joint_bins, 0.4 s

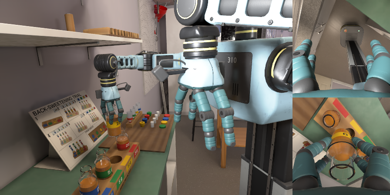R joints 90 53 -85 103 -89 95 124, 474 -223 224, -1 -1 -100, -28 96 -1, 36, tips 19 -25 131, 19 27 131, -19 27 131, -19 -26 131. L joints 114 64 -87 131 -65 101 -20, 331 201 330, 0 0 -100, 0 -100 0, 112, tips 19 66 131, 19 -66 131, -19 -66 131, -19 66 131. Torso joints 832. Base. Camera 517 514 485, -24 -94 -25, -96 26 -6

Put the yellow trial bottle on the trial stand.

111 110 118 116 112 108 135 49 128 128 128 128 128 128 128 128 128 128 128 128 128 128 128 128 128 128 128 255 128 128 128 128 128 128 128 128 128 128 128 128 128 128 128 128
